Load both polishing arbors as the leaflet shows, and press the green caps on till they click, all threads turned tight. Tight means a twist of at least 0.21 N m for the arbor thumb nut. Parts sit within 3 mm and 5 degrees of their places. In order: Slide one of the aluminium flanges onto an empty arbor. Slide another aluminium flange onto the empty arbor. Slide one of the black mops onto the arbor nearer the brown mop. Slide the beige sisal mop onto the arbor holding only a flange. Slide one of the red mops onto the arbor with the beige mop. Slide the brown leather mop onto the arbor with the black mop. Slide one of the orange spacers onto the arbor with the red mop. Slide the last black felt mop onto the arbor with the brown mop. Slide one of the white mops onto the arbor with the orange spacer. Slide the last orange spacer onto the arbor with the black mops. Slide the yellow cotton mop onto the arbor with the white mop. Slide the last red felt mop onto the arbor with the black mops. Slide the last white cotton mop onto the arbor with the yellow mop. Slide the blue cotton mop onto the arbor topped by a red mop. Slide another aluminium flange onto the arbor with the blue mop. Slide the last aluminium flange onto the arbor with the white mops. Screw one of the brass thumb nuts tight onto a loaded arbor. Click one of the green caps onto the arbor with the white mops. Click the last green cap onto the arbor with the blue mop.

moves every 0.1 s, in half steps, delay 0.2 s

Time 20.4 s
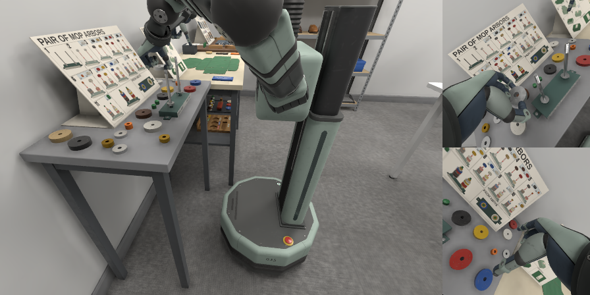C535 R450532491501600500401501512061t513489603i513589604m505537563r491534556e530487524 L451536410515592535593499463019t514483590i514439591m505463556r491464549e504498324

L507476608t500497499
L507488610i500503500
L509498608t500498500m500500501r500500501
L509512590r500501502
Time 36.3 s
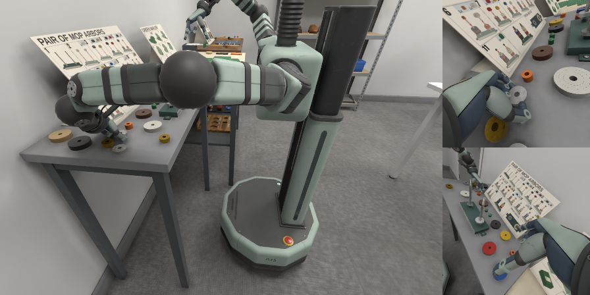C535 R468526498510594467405500468061t513489603i513589604m505537563r491534556e544506544 L419579381536587534569500427020t514483590i514438591m505463555r492466550e483522327

R465536464500498500500t500502500i500499500m500500499r500499500e460508499 L507454507t500497500i500503499e504488500
R454548455500494498500t500499500e453506496 L512436515500498500500t500498500m500500501r500500501
R445556446498492498500m500500501r500500501 L521422526m500500502
R442562440496492500500 L531412537500496500500
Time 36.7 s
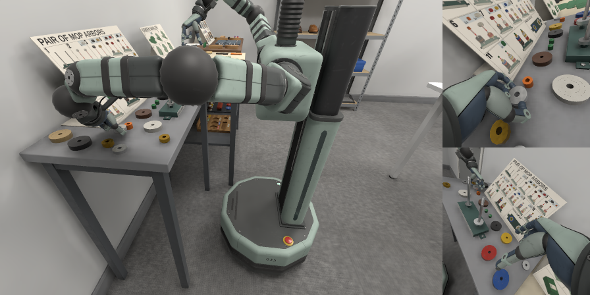C535 R463532493511594468406500467050t513497605i513582606m505537561r491534555e540507544 L419573382536587534569500427019t514483590i514438591m505463554r491465549e484521327

R440564441496490500500 L538412546502496500500r500500501
R440566441496490500500 L543414553502496500500
R440566441498490500500 L545422559500496500500
R442568440498490498500 L548424563500496500500t500497499
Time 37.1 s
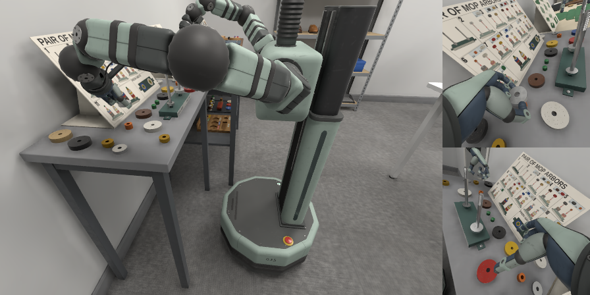C535 R450546480515593467408501460056t513493604i513586604m505537562r491534556e528507540 L426555390535587536571500429019t514483591i514438591m505463556r491465550e488514325

R444570440496492498500 L552428566502496500500
R449570442496494500500 L555434568502496500500t500496499i500504499m500500499r500500499
R462566450498496502500 L557442572500496500500
R475554463 L559452573500496500500m500499498r500499498
